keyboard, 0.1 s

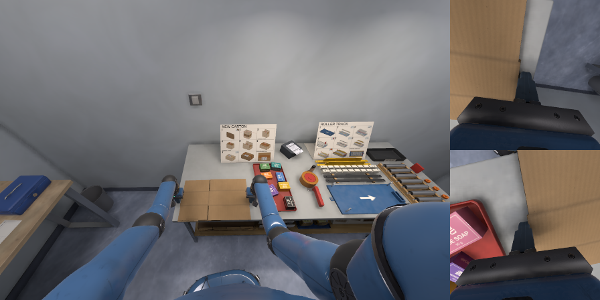R 165 920 442, -10 99 0, -99 -10 -1, 0. L -300 921 440, 0 100 0, -100 0 -1, 0. Base. Camera 933, 0 72 70, 100 0 0

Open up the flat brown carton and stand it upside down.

R> a7 r1 s1
